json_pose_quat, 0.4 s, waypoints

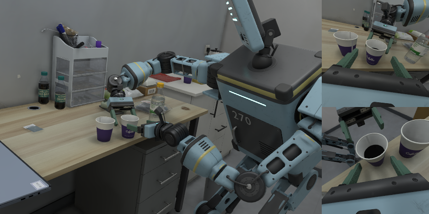R 422 -415 52, 5 79 -61, 100 -7 0, 84. L 416 -312 82, 16 -97 -18, -99 -16 0, 95. Camera 1060 691 547, -57 -77 -30, -82 55 14
{"right": {"position": [0.422, -0.415, 0.052], "rotation": [0.301, -0.654, -0.613, -0.324], "gripper": 0.084}, "left": {"position": [0.416, -0.312, 0.082], "rotation": [0.414, 0.585, -0.497, 0.489], "gripper": 0.095}}

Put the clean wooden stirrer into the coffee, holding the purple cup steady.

{"right": {"position": [0.407, -0.478, 0.067], "rotation": [0.263, -0.686, -0.612, -0.292]}, "left": {"position": [0.416, -0.311, 0.082]}}
